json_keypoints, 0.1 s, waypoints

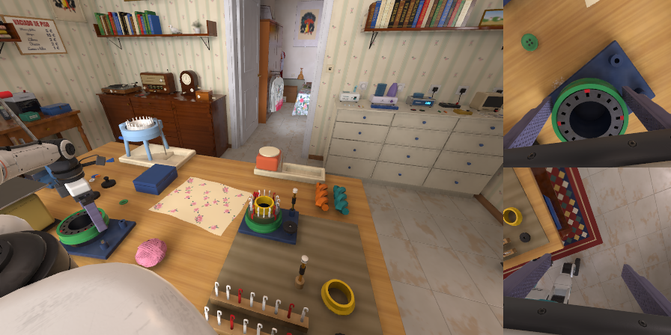R 433 -251 384, 0 0 -100, 0 -100 0, 128. L 93 799 67, 0 0 -100, 11 -99 0, 124. Base. Head 46 32. Camera 133 64 575, 59 61 -52, 72 -70 0
{"right": {"points": [432.5, -250.7, 503.6, 432.5, -176.6, 383.7, 432.5, -324.6, 383.6]}, "left": {"points": [92.7, 798.7, 186.6, 100.4, 726.8, 66.8, 84.8, 870.3, 66.5]}, "base": [0.0, 0.0, 0.000], "head": [0.798, 0.551]}

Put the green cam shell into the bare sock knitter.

{"right": {"points": [432.7, -251.2, 503.8, 432.7, -177.1, 383.9, 432.7, -325.1, 383.7]}, "left": {"points": [92.9, 798.7, 180.6, 100.1, 728.7, 60.7, 85.1, 868.4, 60.6]}, "head": [0.796, 0.553]}
